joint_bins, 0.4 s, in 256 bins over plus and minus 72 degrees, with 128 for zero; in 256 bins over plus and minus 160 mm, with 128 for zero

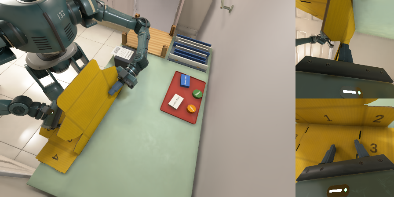R joints 70 72 -88 131 -135 32 -143, 448 -159 880, 61 53 -59, 66 -75 -1, 60. L joints 65 47 -70 101 132 -42 118, 475 29 961, 6 -95 -29, 100 6 0, 0. Torso joints 317. Base. Camera 804 -179 1554, -28 44 -85, 72 68 12

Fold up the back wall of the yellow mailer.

128 128 128 128 128 128 128 138 143 123 113 134 109 119 147 1 128 128 128 128
